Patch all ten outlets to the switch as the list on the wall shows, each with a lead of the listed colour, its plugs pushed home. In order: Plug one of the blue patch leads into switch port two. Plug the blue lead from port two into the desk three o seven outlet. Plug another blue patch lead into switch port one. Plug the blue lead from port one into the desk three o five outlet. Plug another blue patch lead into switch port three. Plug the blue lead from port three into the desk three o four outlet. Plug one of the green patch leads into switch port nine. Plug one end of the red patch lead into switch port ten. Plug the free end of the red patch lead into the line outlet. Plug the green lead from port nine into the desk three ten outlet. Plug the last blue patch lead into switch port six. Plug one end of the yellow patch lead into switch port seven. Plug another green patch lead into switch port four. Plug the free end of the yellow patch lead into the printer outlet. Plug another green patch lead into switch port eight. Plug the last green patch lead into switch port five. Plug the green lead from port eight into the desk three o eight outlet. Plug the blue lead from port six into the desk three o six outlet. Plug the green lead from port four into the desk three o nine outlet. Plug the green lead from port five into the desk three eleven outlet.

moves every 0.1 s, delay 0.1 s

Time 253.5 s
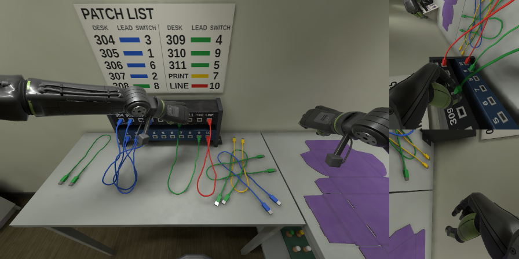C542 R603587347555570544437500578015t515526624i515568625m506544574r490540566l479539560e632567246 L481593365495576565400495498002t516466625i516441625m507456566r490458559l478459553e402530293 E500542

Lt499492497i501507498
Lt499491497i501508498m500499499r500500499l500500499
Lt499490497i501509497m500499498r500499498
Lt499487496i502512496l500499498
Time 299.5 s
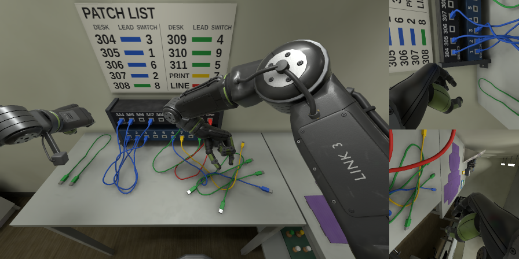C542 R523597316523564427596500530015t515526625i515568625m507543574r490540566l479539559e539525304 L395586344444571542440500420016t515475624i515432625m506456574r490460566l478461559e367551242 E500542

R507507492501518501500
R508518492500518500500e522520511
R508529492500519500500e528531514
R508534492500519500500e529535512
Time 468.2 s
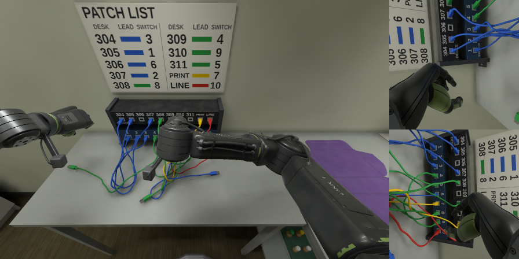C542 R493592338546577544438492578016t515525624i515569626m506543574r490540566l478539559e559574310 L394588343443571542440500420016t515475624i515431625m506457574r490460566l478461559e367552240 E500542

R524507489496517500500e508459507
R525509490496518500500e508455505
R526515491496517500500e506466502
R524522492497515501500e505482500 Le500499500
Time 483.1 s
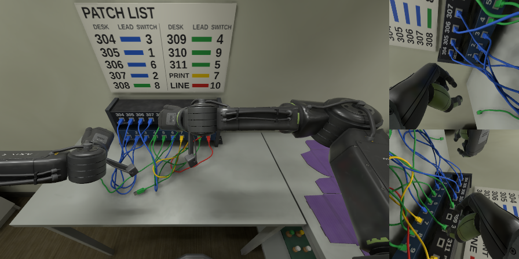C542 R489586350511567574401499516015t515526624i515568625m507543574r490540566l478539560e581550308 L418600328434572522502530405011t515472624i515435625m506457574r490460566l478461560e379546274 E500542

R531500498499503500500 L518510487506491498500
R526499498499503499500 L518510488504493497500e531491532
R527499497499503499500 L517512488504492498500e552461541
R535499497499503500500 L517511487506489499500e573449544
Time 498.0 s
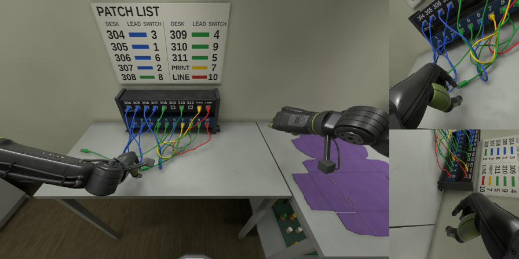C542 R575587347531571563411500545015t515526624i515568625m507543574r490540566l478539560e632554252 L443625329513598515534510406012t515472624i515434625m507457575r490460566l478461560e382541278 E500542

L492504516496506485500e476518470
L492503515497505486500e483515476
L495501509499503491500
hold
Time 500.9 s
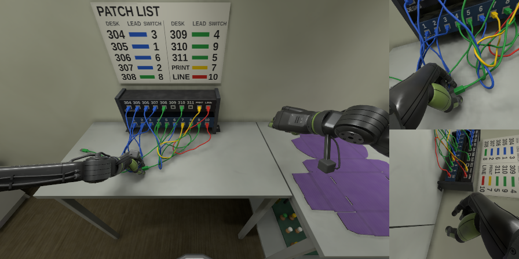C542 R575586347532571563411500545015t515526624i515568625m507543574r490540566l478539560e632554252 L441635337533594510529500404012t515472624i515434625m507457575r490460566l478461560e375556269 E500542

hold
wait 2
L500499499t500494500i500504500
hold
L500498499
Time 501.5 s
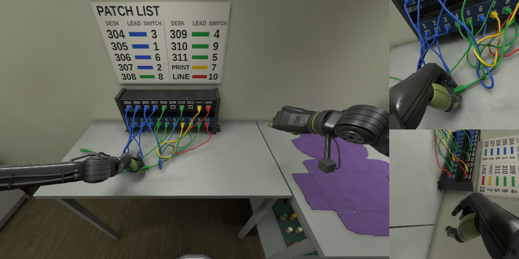C542 R575586347532571563411500545015t515526624i515568625m507543574r490540566l478539560e632554252 L441635337533594510529500404006t515467624i515438625m507457575r490460566l478461560e375556269 E500542

Lt500495500i501504500
Lt500496500
Lt499496500i500504500
Lt500497499i500502499
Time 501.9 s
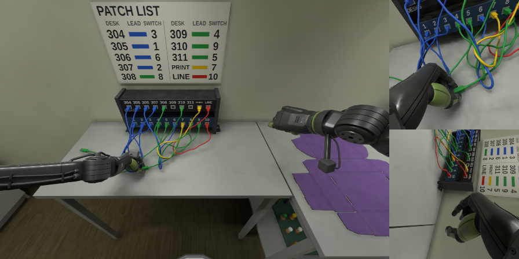C542 R575586347532571563411500545015t515526624i515568625m507543574r490540566l478539560e632554252 L441635337533594510529500404002t515465625i516440626m507457575r490460566l478461560e375556269 E500542

Lt501489497i501510497m500500498r500500498l501500498
Lt502482494i503517494m500500497r500500497
Lt502480492i503519493l501499497
Lm500500497r500500497l501500497
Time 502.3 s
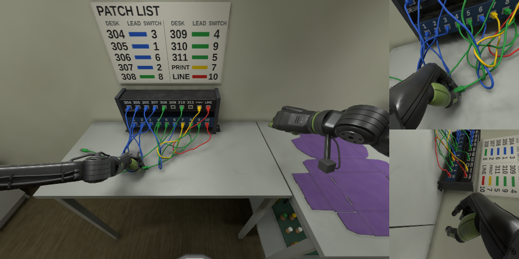C542 R575586347532571563411500545015t515526624i515568625m507543574r490540566l478539560e632554252 L441635337533594510529500404000t515463624i516442625m507456572r490460564l479461558e375556269 E500542

Lt502481493m500500497r500500497
Lm500500497r500500497l500500498
Lm500500497r500500497l500500498
hold
Lm500500497r500499497l500499498
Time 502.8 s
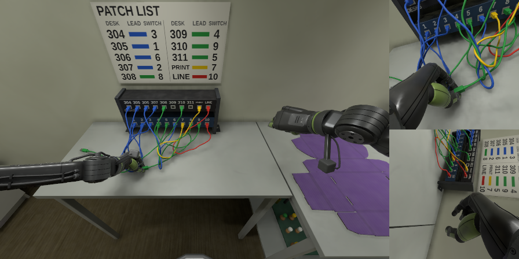C542 R575586347532571563411500545015t515526624i515568625m507543574r490540566l478539560e632554252 L441635337533594510529500404000t515463624i516442625m507456567r490460559l479461554e375556269 E500542

hold
Lm500500497l500499498
Lm500500497r499499498l500499498
L500498499
L502490500
R497499498500499499500 L504480500m500499499r500498499l500499499
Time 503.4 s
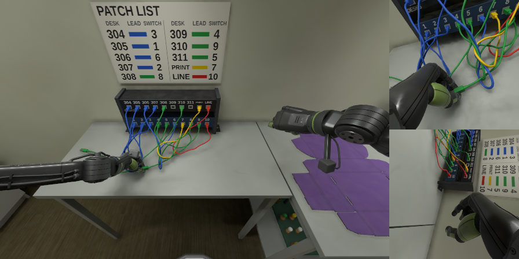C542 R575586347532571563411500545015t515526624i515568625m507543574r490540566l478539560e632554252 L441634337533594509529499404000t515463624i516442625m507456564r490458556l478459551e375555269 E500542

R481500492502495495500 L506475500500502501500
R463500485503490490500 L508474501499504502500
R455500483503488488500 L510475503497509503500
R454500483504488488500 L512478503496514505500
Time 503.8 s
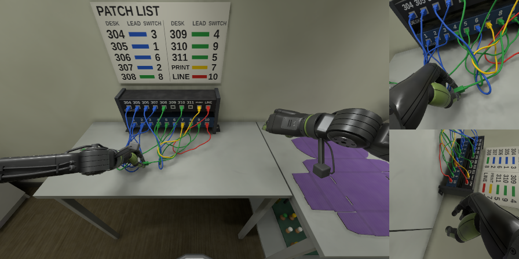C542 R564587344532566568407508535015t515526624i515568625m507543574r490540566l478539560e630554259 L444624337532595507524499403000t515463624i516441625m507455563r490457556l478458551e376550270 E500542

R455501483504488488500e488494532 L512482503496515505500e506487508
R456501483503487488500e484492535 L512486503495516505500e508489510
R455500483503487488500e480493539 L512487503495516505500
R455501482503488488500e476493542 L512488502495516506500
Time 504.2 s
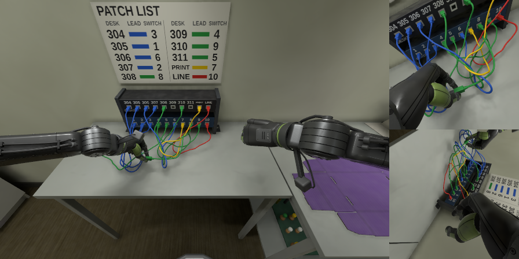C542 R542587336528555579405527516015t515526624i515568625m507543574r490540566l478539560e622551274 L450616339523597491498491400000t515463624i516441625m507455563r490457556l478458551e380543275 E500542

R456500482504488489500e469491542 L512488502495516506500
R456500483504488489500 L512488502495516505500
R456501483503488488500 L512488502496516505500
R456501483503487488500 L512489502496516506500
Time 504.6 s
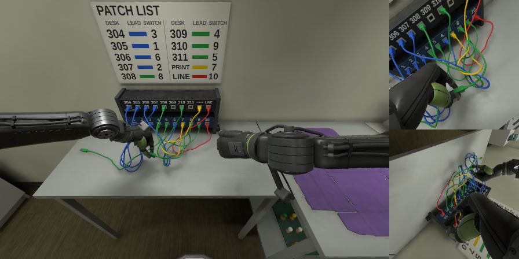C542 R522587328522545586410543501015t515526624i515568625m507543574r490540566l478539560e606547293 L455611339512597479475483405000t515463624i516441625m507455563r490457556l478458551e386538281 E500542

R456500483503487488500 L512488502495516506500
R457501483503488488500 L513488501495516505500
R457501484504488488500e445486525 L513488501495516505500
R457502486504488489500e446486519 L512489501495516506500
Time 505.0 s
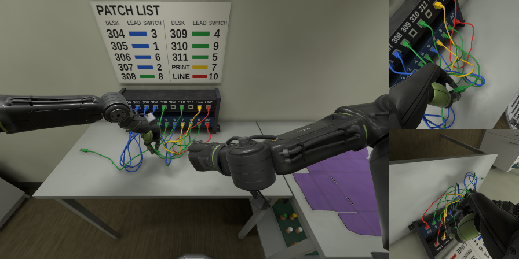C542 R505588322514538591419558488015t515526624i515568625m507543574r490540566l478539560e582542306 L460607340499596471457474414000t515463624i516441625m507455563r490457556l478458551e393535287 E500542

R459504491503488490500 L513488502496516506500
R462506497502489490500 L514488502496516505500
R467508503502491491500 L514489501495515505500
R471509507502491492500 L513489501495514506500
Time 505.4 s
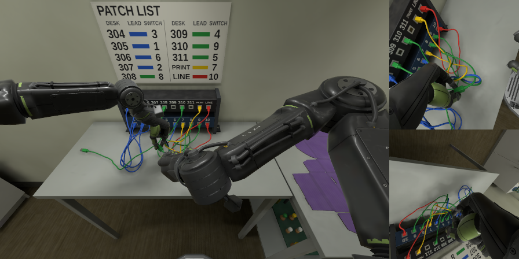C542 R485591320503532595434572478015t515526624i515568625m507543574r490540566l478539560e562539310 L465601341482592466438463431000t515463624i516441625m507455563r490457556l478458551e402534294 E500542

R474510509502492493500 L509493500497509504500
R475510510502493494500 L504497499
R474510510502493494500
R476508509502493494500
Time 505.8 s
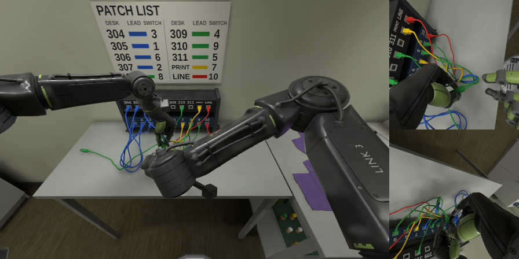C542 R474595324497529596443578474015t515526624i515568625m507543574r490540566l478539560e551541311 L467600341476591465434458437000t515463624i516441625m507455563r490457556l478458551e405534296 E500542

R486504506501495496500
hold
R501499499
hold
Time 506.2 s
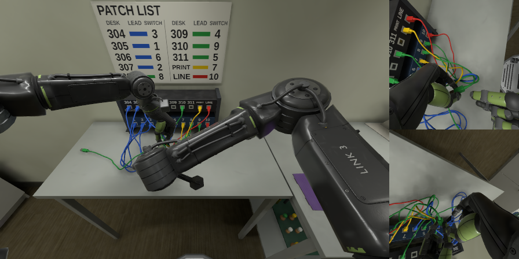C542 R468597326493528596449581472015t515526624i515568625m507543574r490540566l478539560e549541311 L467600341476591465434459437000t515463624i516441625m507455563r490457556l478458551e406534296 E500542

hold
hold
R502499499
hold
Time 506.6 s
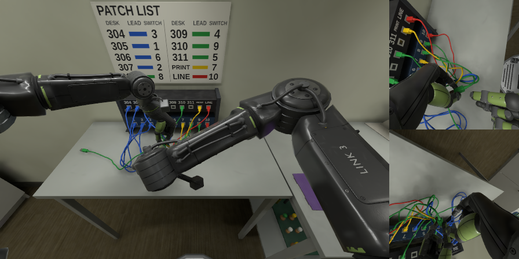C542 R468597326493528596449581472015t515526624i515568625m507543574r490540566l478539560e549541311 L467600341476591465434459437000t515463624i516441625m507455563r490457556l478458551e406534296 E500542

hold
hold
hold
hold
R502502503503501501500t500502500i500499500
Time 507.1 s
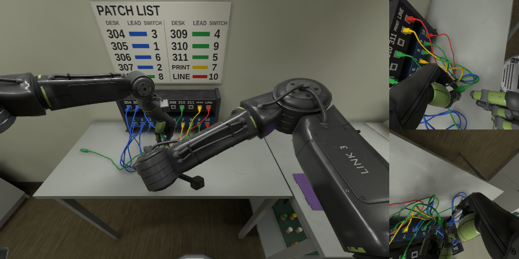C542 R469597326493528596449581472015t515526624i515568625m507543574r490540566l478539560e549541311 L467600341476591465434459437000t515463624i516441625m507455563r490457556l478458551e406534296 E500542

R502505506505502502500t501508499i501494499m500500499r500500499l501500499
R502506507505502502500t500502500i500499500m499500500r500500501l501500500
R502506507505502502500t501509498i501492498m500500498r500500499l501500498
R502506508505502502500t500501500i499500500m500500501r500500501l500500501
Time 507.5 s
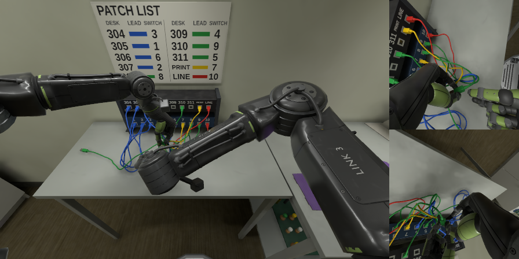C542 R469599329495522597446581479009t515530624i516565625m506543574r490540566l479539559e548544311 L467600341476591465434459437000t515463624i516441625m507455563r490457556l478458551e406534296 E500542

R502505507505501502500t500508498i500493498m500500499r500500498l500500499
R501503504503501502500t499494501i499503501m500500502r500500501l500500501
hold
Rm500500501r500500501
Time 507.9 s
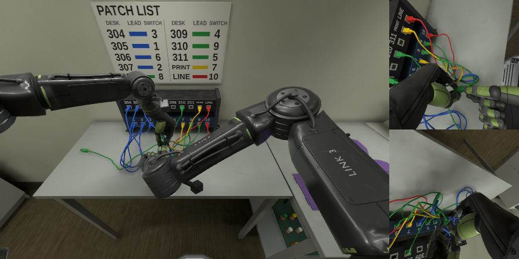C542 R469601332496516599443581484005t515533623i516562624m506543574r490540565l479539559e548546311 L467600341476591465434459437000t515463624i516441625m507455563r490457556l478458551e406534296 E500542

hold
hold
R502500502
R502501506
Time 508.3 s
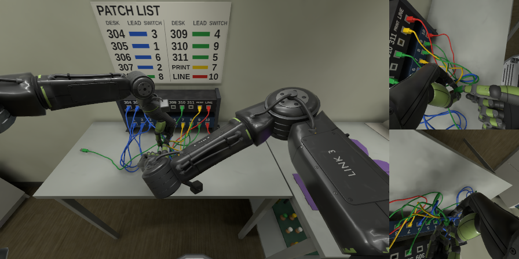C542 R469602333496516599443581484011t515528624i515565625m506543574r490540566l479539560e548546311 L467600341476591465434459437000t515463624i516441625m507455563r490457556l478458551e406534296 E500542

R503502508
R502502507
hold
R501499500
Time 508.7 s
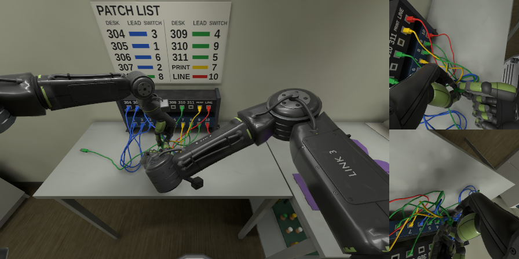C542 R470602336496516599443581484012t515528624i515565625m506543574r490540566l479539560e549547311 L467600341476591465434459437000t515463624i516441625m507455563r490457556l478458551e406534296 E500542

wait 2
Rt500505500i500497500 L501498499
hold
Rt500505500
Rt500504500i500497500 Lt501482493
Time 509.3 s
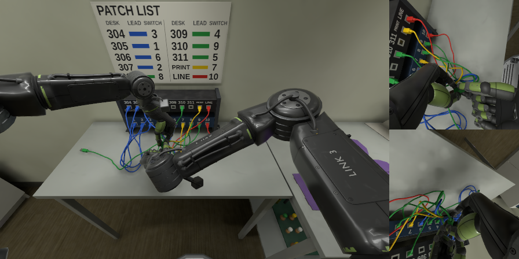C542 R470602336496516599443581484006t515532624i515563625m506543574r490540566l479539560e549547311 L467600341476591465434459437000t515463624i516441625m507455563r490457556l478458551e406534296 E500542

Rt500504500i500497500
Rt500504500
Rt500499500i500496500
Rt501504499i501497499
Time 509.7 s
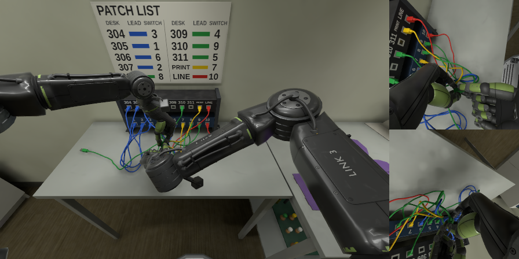C542 R470602336496516599443581484003t515534625i515561625m506543574r490540566l479539560e549547312 L467600341476591465434459437000t515463624i516441625m507455563r490457556l478458551e406534296 E500542

Rt501511496i501491497m500500498r500500498l500500498
Rt502519493i503485494m500500497r500500497l501500497
Rt502519493i503484494m500500497
Rm500500497r500500497l501501497
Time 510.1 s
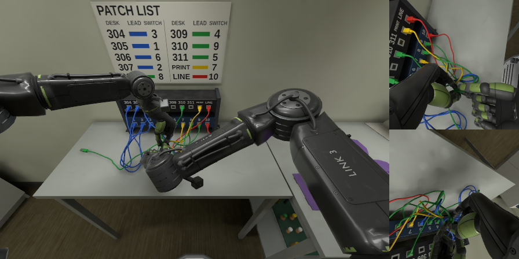C542 R470602336496516599443581484001t515536624i516559625m506543572r490540564l479539558e549547312 L467600341476591465434459437000t515463624i516441625m507455563r490457556l478458551e406534296 E500542

Rt502517494m500500497r500500497
Rm500500497l500500498
R502500499m500500497r500500497l500500498
hold
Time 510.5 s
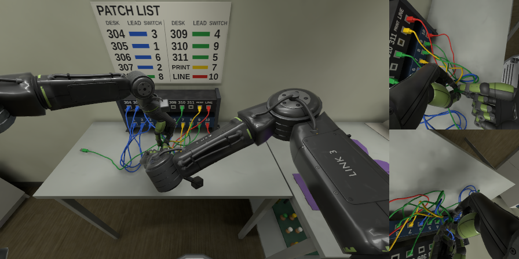C542 R470602336496516599443581484001t515536624i517559625m506543569r490540561l479540555e550547312 L467600341476591465434459437000t515463624i516441625m507455563r490457556l478458551e406534296 E500542

Rm500500497r500501497l500501498
R501499499
Rm500500497r500501498l500501498
hold
Lt501491497i502509497
Rm500501498r499501499l500501499 Lt501500500i500501500
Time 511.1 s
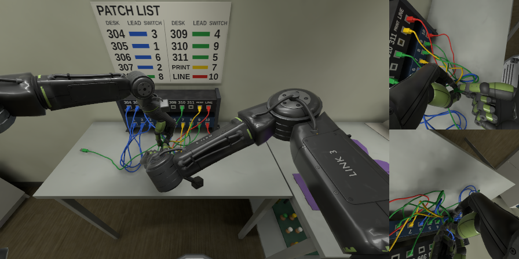C542 R470602336496516599443581484001t515536624i517559625m507544564r490541557l478541552e550547312 L467600341476591465434459437000t515463624i516441625m507455563r490457556l478458551e406534296 E500542

Lt500502500i500498500
Lt499504500i499496500
Rt503517494m500501500r500502499 Lt499510500i499491500m500500502r500501502l500501501
Lt499510500i499490500m500500504r500504504l501503503
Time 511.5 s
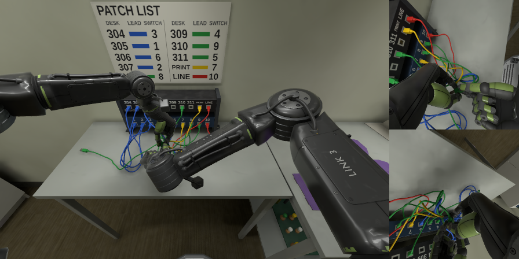C542 R470603336496516599443581484001t515536624i517559625m507545562r490542556l478542551e550547312 L467600341476591465434459437005t515466625i515438625m507455563r490457556l478458551e406533296 E500542

Lt500507500i500495500m500501504r500501505l500501504
Lm499501507r500501503l500501503
Lr500499505l501501506
Li500501500m499499504l501501504
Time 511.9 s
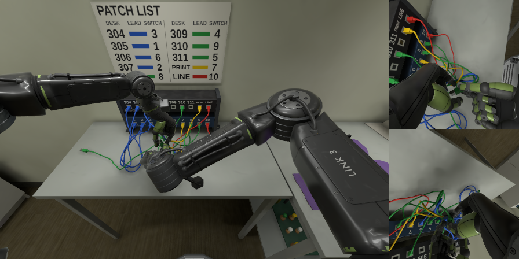C542 R470603336496516599443581484001t516536624i517559625m507545563r490543556l478542551e550547312 L467600341476591465434459437016t515474625i515431625m506456569r490459560l478460554e406533296 E500542

Lm500500502l501500504
Lm500500502r500500502l500500502
L502495501m500500502
L505486504m500500502r500501501e507493501
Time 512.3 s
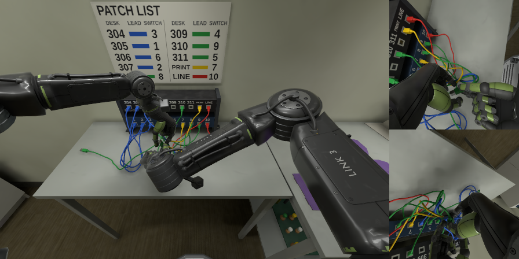C542 R470602336496516599443581484001t516536624i517559625m507545563r490543556l478542551e550547312 L467599341476591465434459437016t515475625i515432625m506456572r490459565l479461559e406533296 E500542

L505478506r500501501e509490501
L504475508501500501500e508491501
L493476508504501502500e499491496
L475480507508501503500e485492488
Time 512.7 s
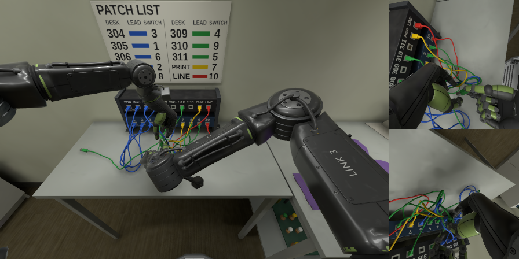C542 R470602336496516599443581484001t516536624i517559625m507545563r490543556l478542551e549547311 L467589345475591467434459437016t515475625i515432625m506456574r490460566l478461560e408529295 E500542

R500492501498501502500 L460484505510500504500e475493481
R500478505496503507500 L454487504512500504500e471495477
R502473511494506511500 L454489503512501505500e471498476
R504480517492507513500 L455489503512501505500e472501476
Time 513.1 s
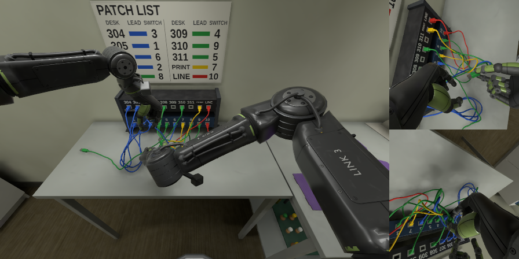C542 R470597338498520598437576483001t516536624i517559625m507545563r490543556l478542551e554544311 L450584348470594481436466431016t515475625i515432625m506456574r490460566l478461560e396526285 E500542

R504488520491506514500 L455490505512501505500e474503476
R504490520492506514500 L455493507513501506500
R503490520492507514500 L457496509515501506500
R503490520492507514500 L461501512515501506500
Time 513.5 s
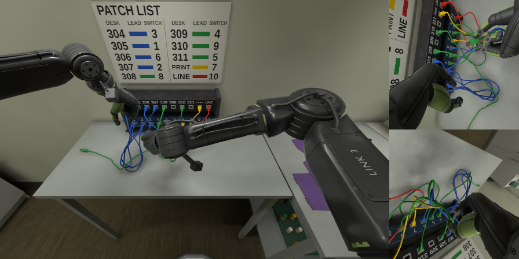C542 R471592347502533594421559481001t516536624i517559625m507545563r490543556l478542551e561548312 L429581351462592500438474426016t515475625i515432625m506456574r490460566l478461560e384529274 E500542

R503491520492506514500 L464504514516501507500
R504491520492506514500e511505499 L466505515516501507500
R504491520492506514500 L467506515516501507500
R504490519492506514500 L467507515516501506500e488513485
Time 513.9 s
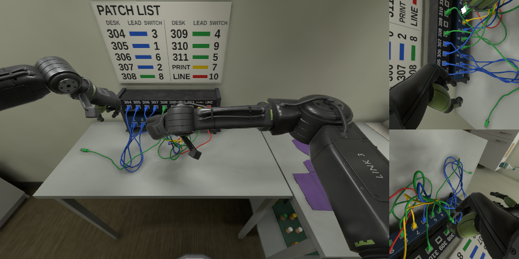C542 R472588357503548588408536484001t516536624i517559625m507545563r490543556l478542551e566550311 L410583359451584524439487421016t515475625i515432625m506456574r490460566l478461560e378536266 E500542

R504491519492506514500 L466506515516501506500e489512485
R504492520492507513500 L466505516517501507500
R504493522492507513500 L474505512513500505500
R503495523492506514500 L489502505506500502500
